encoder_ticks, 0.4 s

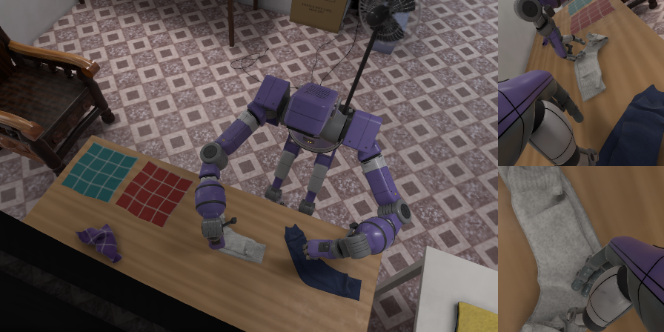R joints 103 25 -75 60 73 -96 -3, 558 -193 843, -56 -41 -72, 58 42 -69, 21, tips 15 28 124, 24 65 125, 6 64 125, -10 41 66. L joints 81 48 -32 98 90 -89 -37, 512 195 962, 1 0 -100, -26 97 0, 24, tips 15 -19 124, 15 -74 125, 7 -43 74, -10 -40 66. Torso joints 387. Base. Camera 948 116 2184, -47 -21 -86, -43 90 1
3218,2338,1193,2728,2878,959,2009,21,15,28,124,24,65,125,6,64,125,-10,41,66,2974,2590,1680,3167,3077,1030,1626,24,15,-19,124,15,-74,125,7,-43,74,-10,-40,66,387,0,0,2048

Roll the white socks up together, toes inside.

3228,2341,1212,2739,2878,974,2012,21,15,28,124,24,65,125,6,64,125,-10,41,66,2974,2590,1680,3166,3077,1031,1626,24,15,-19,124,15,-74,125,7,-43,74,-10,-40,66,387,0,0,2048
